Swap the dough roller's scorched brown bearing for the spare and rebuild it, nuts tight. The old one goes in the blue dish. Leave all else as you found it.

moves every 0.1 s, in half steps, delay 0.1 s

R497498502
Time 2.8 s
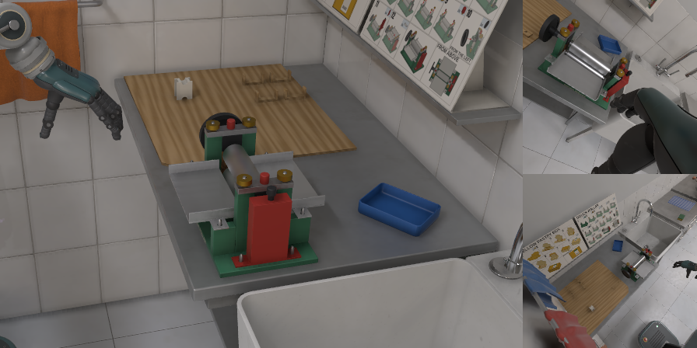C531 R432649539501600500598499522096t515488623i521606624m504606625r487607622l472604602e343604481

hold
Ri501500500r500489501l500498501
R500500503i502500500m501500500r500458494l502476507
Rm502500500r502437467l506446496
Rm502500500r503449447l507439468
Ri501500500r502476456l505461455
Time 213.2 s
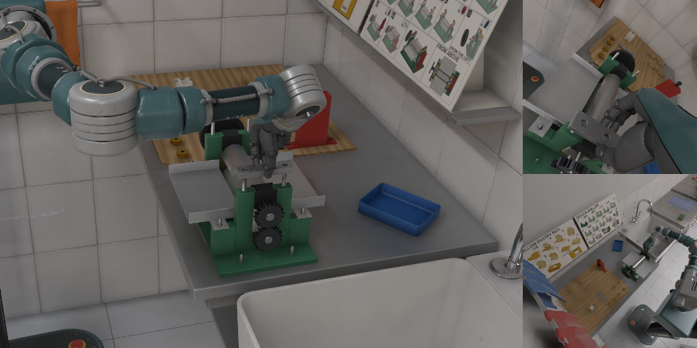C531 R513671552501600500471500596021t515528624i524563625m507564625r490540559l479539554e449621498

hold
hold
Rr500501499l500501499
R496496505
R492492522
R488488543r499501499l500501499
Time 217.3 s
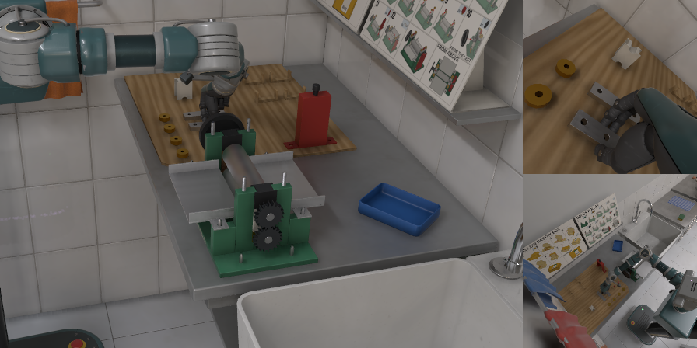C531 R483715682500600500470500595022t517527624i524564625m506564625r490543556l478542551e485629588

Rt500498500i500502500m500502500
Rt500497500i500502500m500502500
Rt499494500i500507500m500506500r500499501l500499501
Rt499493500i499507500r500500503
Rt498494500i499507500m500505500r500499504l501498505
Rt498495500i499504500r500497504l501499504
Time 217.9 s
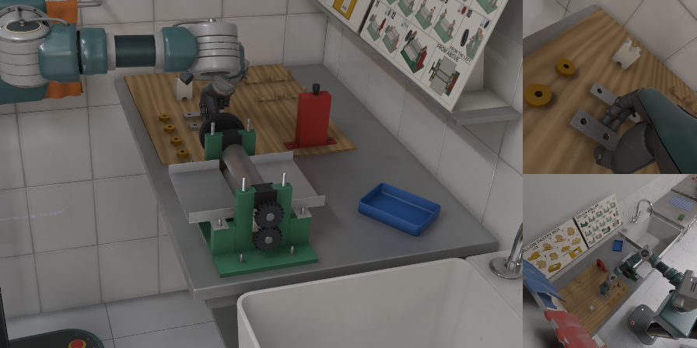C531 R483715682500600500470500595033t516522624i524571625m506570625r490542557l478541551e485629588

Rm500502500r500498506l501499506
Rt499500500i500501500r500499506l501499505
R497498500t500506500i500498500m500498500r500500504
R496482498t501513498i500495499m500495499r500501499l500500499
R498460494t501518497i500492499m500492498r500500497l501500497e501468492
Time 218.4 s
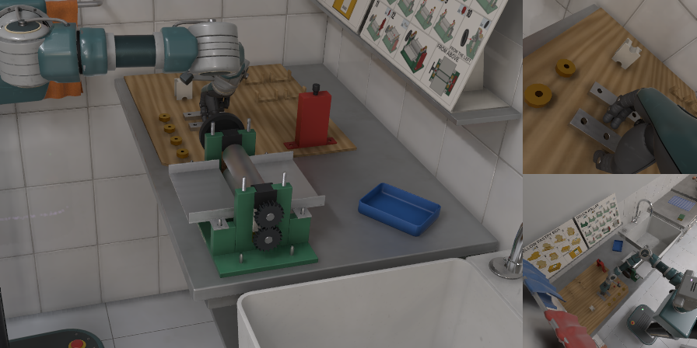C531 R483715682500600500470500595038t515520624i523574625m506572625r490540565l479539559e485629588

R502436473t500497501i500500501m500502501r500500501l500500501
R507422447r500500502l500500502
R514418421r500500502
R516420407r500500501e500450399
R515424399t500499500e493456394
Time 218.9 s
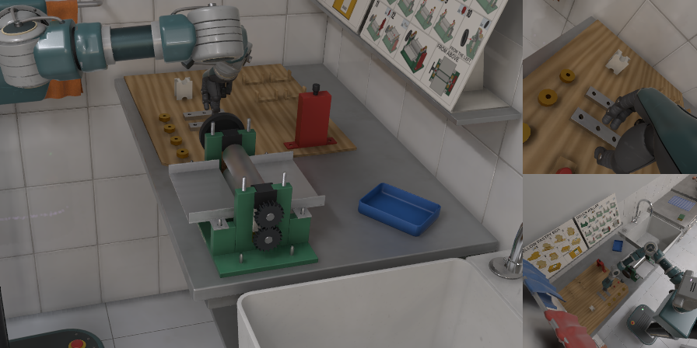C531 R485700672501600500470500595034t515523625i523571626m506572626r490540565l478539559e486617576

R515424399e485458393
R515422402
R517422401
R515424399
R516428397e461486401
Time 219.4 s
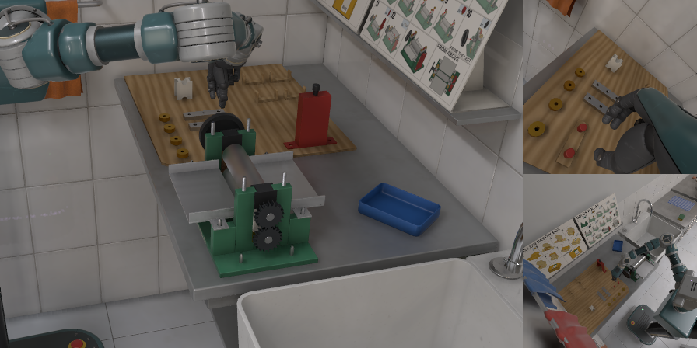C531 R489680646501600501470500595035t515522625i523572626m506572626r490540566l478539559e481607548

R518452390e457498402
R520480383e455516403
R520512388e458532414
R516530404e463536430
R509546437e478530459
